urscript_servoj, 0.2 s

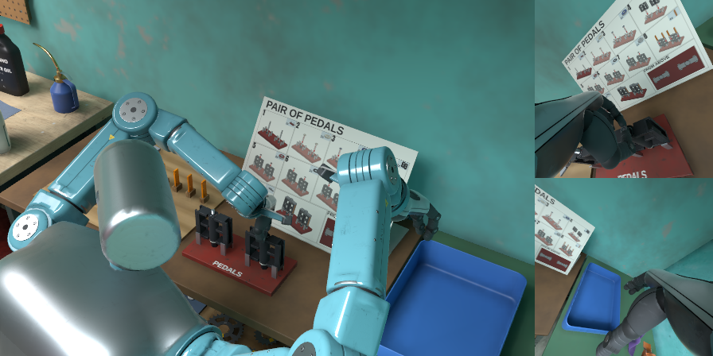R joints 26 134 26 106 120 -80 44, 421 -340 361, 0 0 -100, 97 -26 0, 96, tips 15 -12 123, 21 106 124, 4 106 125. L joints 132 7 -103 104 84 -94 122, 496 12 117, 0 0 -100, -88 -47 0, 2, tips 17 -34 106, 19 -58 108, 6 -44 64. Torso joints 188. Base. Camera -293 -671 1067, 61 52 -60, 66 -75 1
servoj([0.4532, 2.3431, 0.4499, 1.8546, 2.0919, -1.3914, 0.7740]) # right
rq_move(0) # right
set_thumb([0.015, -0.012, 0.123]) # right
set_index([0.021, 0.106, 0.124]) # right
set_middle([0.004, 0.106, 0.125]) # right
servoj([2.3058, 0.1203, -1.8008, 1.8225, 1.4632, -1.6444, 2.1315]) # left
rq_move(249) # left
set_thumb([0.017, -0.034, 0.106]) # left
set_index([0.019, -0.058, 0.108]) # left
set_middle([0.006, -0.044, 0.064]) # left
set_torso([0.188])
set_base([0.000, 0.000, 0.0000])

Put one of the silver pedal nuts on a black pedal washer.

servoj([0.4528, 2.3442, 0.4503, 1.8536, 2.0919, -1.3918, 0.7736]) # right
servoj([2.2839, 0.2886, -1.7770, 1.9782, 1.3152, -1.4165, 1.7459]) # left
rq_move(255) # left
set_thumb([0.018, -0.041, 0.103]) # left
set_index([0.020, -0.050, 0.103]) # left
set_middle([0.006, -0.045, 0.063]) # left
